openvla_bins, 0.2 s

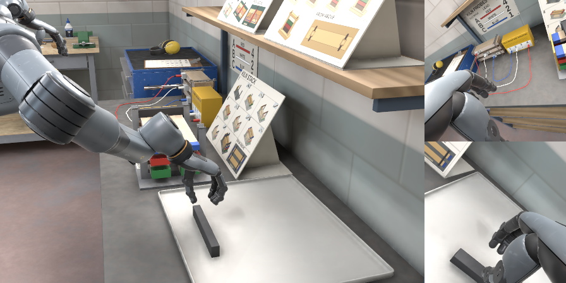R -23 139 1148, 0 93 36, 95 -11 29, 31, tips 16 23 124, 26 71 125, 6 70 125, -15 70 121. L -587 -314 1631, 0 93 36, -67 26 -69, 96, tips 17 13 122, 29 -106 123, 6 -107 125, -18 -107 121. Camera 625, 0 -93 -36

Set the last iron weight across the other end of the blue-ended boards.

130 145 106 128 137 131 84 128 128 128 128 128 128 128 128 128 128 128 128 128 128 128 128 128 128 255 128 128 128 128 128 128 128 128 128 128 128 128
